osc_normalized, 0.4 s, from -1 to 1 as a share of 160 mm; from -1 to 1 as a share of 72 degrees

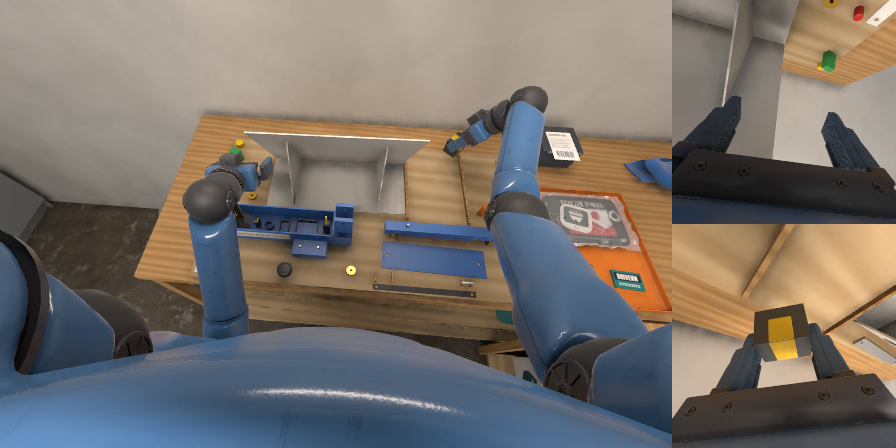R 745 -314 903, 31 33 -89, -73 68 0, 55. L 510 251 1023, 82 7 -57, -10 99 -2, 94. Base. Camera 95 3 1551, 46 4 -89, 9 -100 0

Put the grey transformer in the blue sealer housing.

[0.000, 0.000, 0.000, 0.000, 0.000, 0.000, 0.05, 0.002, 0.000, 0.003, 0.000, 0.000, 0.000, -1.00, 0.000, 0.408, 0.000]
